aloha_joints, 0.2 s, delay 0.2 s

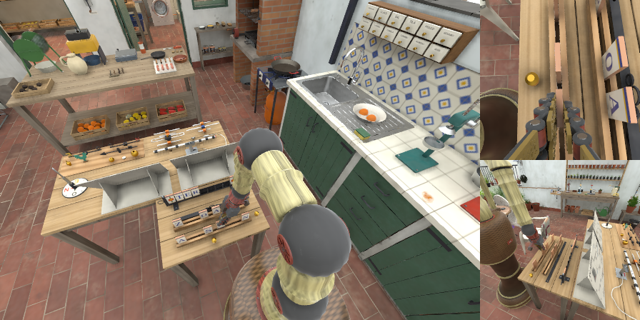R joints 8 14 68 85 61 27 -150, 461 50 103, 5 39 -92, 99 -12 0, 7. Torso joints 415. Base. Camera 49 155 1102, 57 -30 -77, -46 -89 0
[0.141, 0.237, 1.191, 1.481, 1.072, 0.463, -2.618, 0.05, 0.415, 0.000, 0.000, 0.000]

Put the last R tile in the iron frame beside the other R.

[0.135, 0.122, 1.019, 1.648, 0.885, 0.532, -2.400, 0.00, 0.415, 0.000, 0.000, 0.000]
